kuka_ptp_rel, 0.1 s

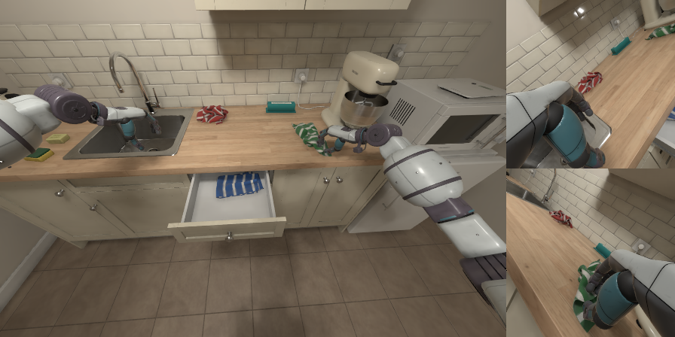R joints 49 49 -15 92 68 -50 -18, 815 -409 940, 30 14 -94, 85 42 33, 22, tips 23 42 149, 30 81 152, 6 88 153. L joints 103 68 -81 100 78 -44 10, 794 362 1057, 16 -6 -98, -90 41 -17, 72, tips 22 -12 154, 30 -104 155, 6 -104 155. Torso joints 482. Base. Head -5 45. Camera 196 -7 1447, 70 -6 -71, -9 -100 0

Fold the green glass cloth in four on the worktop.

R: PTP_REL {A1 1.68, A2 -0.18, A3 -0.92, A4 -1.83, A5 2.87, A6 -2.45, A7 -3.66}
R: GRIP(44.6)
R: SET_thumb({thumb_x -0.5, thumb_y -12.2, thumb_z 2.4})
R: SET_index({index_x 0.0, index_y 8.2, index_z 1.6})
R: SET_middle({middle_x 0.0, middle_y 4.9, middle_z 1.0})
L: PTP_REL {A1 -0.01, A2 -0.05, A3 -0.01, A4 -0.08, A5 0.02, A6 0.00, A7 -0.03}
L: GRIP(71.3)
